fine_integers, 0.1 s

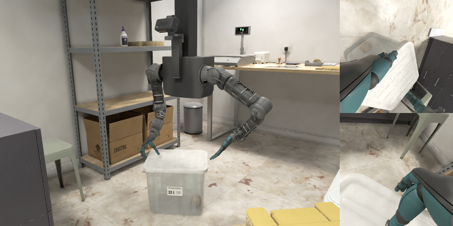R 245 -131 376, -6 28 -96, 48 -83 -27, 87, tips 15 -9 124, 20 89 128, 4 97 126, -12 103 122. L 5 208 459, 59 -78 22, -41 -5 91, 28, tips 55 -104 74, 27 -143 96, 1 -151 105, -18 -146 97. Base. Camera 1520 1027 1101, -77 -59 -24, -61 79 -2
24475,-13058,37572,-27624,-7239,-140,8717,1470,-902,12396,1964,8900,12808,410,9730,12569,-1233,10257,12202,514,20821,45936,13850,1995,8451,2805,5518,-10405,7414,2673,-14323,9640,53,-15098,10481,-1753,-14569,9677,0,0,0

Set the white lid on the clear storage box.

24186,-13082,40293,-27138,-7370,-150,9229,1465,-911,12408,2064,9800,12708,381,10165,12567,-1222,10201,12197,786,20457,48305,14048,2023,8402,2865,5520,-10408,7405,2668,-14325,9636,366,-15354,10242,-1755,-14491,9782,-2,5,0
